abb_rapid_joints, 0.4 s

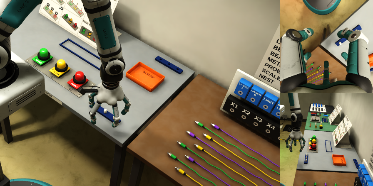R joints 36 31 133 -1 16 -29, 355 -214 151, 0 -1 -100, 100 -9 0, 107, tips 0 -66 147, 56 -18 147, 35 48 147, -35 48 147, -57 -18 147. Torso joints 881. Base. Camera -356 -773 1214, 59 36 -72, 63 -77 13
MoveAbsJ [35.8,31.0,133.2,-1.4,15.8,-29.2], vmax, fine, tool0;
g_MoveTo 106.7;
Set_thumb [0.0,-65.6,147.0];
Set_index [56.4,-18.1,147.0];
Set_middle [34.8,47.8,147.0];
Set_ring [-35.1,47.8,147.0];
Set_little [-56.6,-18.1,147.0];
Set_torso [881.5];
Set_base [0.0,0.0,0.0];

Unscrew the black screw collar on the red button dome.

MoveAbsJ [22.5,31.6,134.0,-0.2,14.3,18.3], vmax, fine, tool0;
g_MoveTo 85.5;
Set_thumb [0.0,-52.4,147.0];
Set_index [47.0,-15.4,147.0];
Set_middle [28.8,39.6,147.0];
Set_ring [-29.1,39.6,147.0];
Set_little [-46.2,-15.4,147.0];
